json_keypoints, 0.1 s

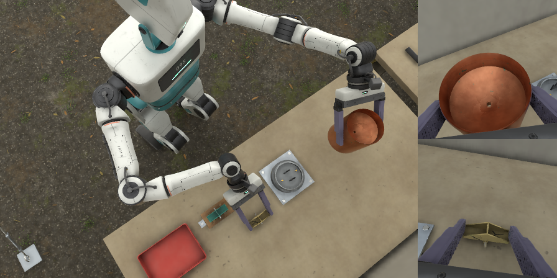R 681 -208 888, 75 -20 -62, -26 -97 0, 79. L 742 183 1049, 64 -45 -62, -58 -82 0, 115. Base. Camera 522 -301 1927, -15 19 -97, 76 65 0
{"right": {"points": [590.6, -183.7, 962.8, 694.0, -160.0, 887.8, 668.3, -256.1, 888.0]}, "left": {"points": [664.9, 237.9, 1122.6, 703.0, 128.0, 1048.7, 780.9, 238.7, 1048.3]}, "base": [0.0, 0.0, 0.000]}

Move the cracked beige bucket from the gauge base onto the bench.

{"right": {"points": [590.6, -183.6, 948.6, 693.9, -161.4, 873.8, 668.6, -255.1, 874.0]}, "left": {"points": [664.4, 237.8, 1123.9, 706.6, 133.4, 1050.2, 776.7, 233.2, 1049.9]}, "base": [-0.1, 0.0, 0.000]}
